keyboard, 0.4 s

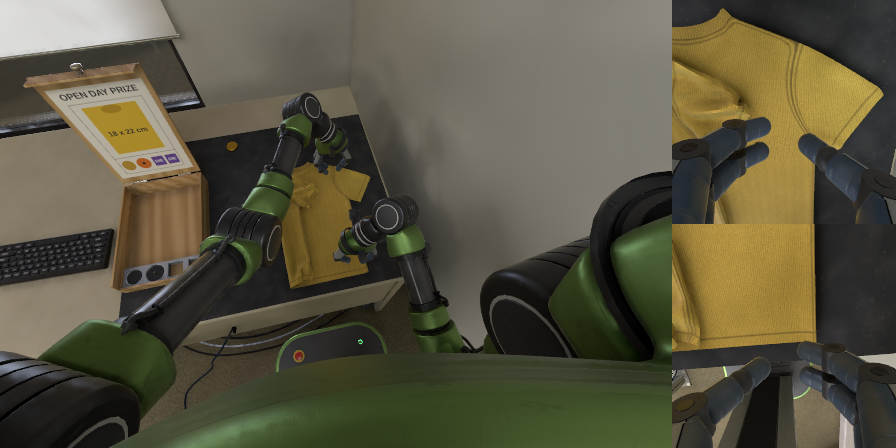R 50 729 254, 0 100 0, 98 0 22, 22, tips 0 -20 145, 12 19 147, -12 19 147. L -13 726 552, 0 100 0, 100 0 6, 22, tips 0 20 145, 12 -19 147, -12 -19 147. Base. Head -12 64. Camera 839, 0 90 44, 100 0 0

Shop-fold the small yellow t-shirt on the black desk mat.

R> d16 r10 w4 L> d55 r10 s3 e2
